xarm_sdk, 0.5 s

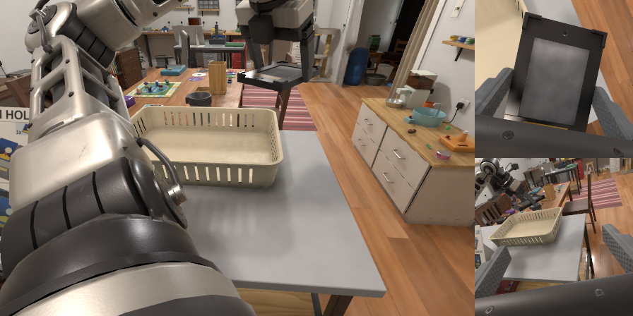R 375 -107 440, 24 96 -15, 97 -25 -5, 110. L 366 453 344, 41 18 -90, 39 -92 -1, 94. Base. Head 63 33. Camera 81 79 446, 38 74 -55, 89 -46 0
right.set_servo_cartesian([374.6, -106.7, 439.9, -159.5, -81.0, 55.4])
right.set_gripper_position(850)
left.set_servo_cartesian([366.2, 453.3, 343.6, -179.7, -26.4, 22.8])
left.set_gripper_position(724)
base.move(0.0, 0.0, 0.0)
head.move(62.9, 33.3)

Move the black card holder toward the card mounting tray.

right.set_servo_cartesian([374.5, -106.8, 439.9, -159.4, -81.0, 55.3])
left.set_servo_cartesian([366.3, 452.9, 344.3, -179.7, -26.4, 22.9])
left.set_gripper_position(646)
base.move(-22.7, 0.1, -1.3)
